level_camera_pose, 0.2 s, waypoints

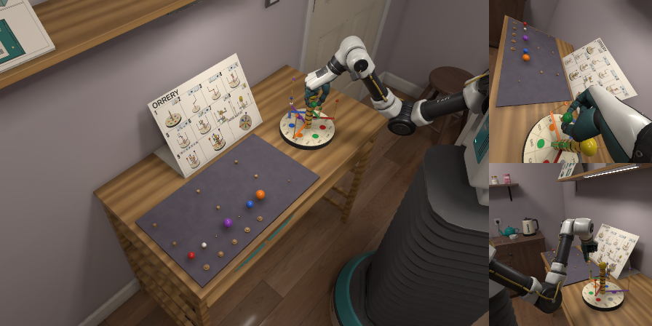R 247 888 1076, -1 100 0, -99 -1 -14, 10, tips 16 29 124, 15 63 125, 7 45 63, -10 43 56, -22 42 51. Base. Camera 1902, 0 75 67, 100 0 0
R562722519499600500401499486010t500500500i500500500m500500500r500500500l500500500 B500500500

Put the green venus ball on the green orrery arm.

R562722519500600500401500486000t502515496i502487496r500499500l501500500 B497496495
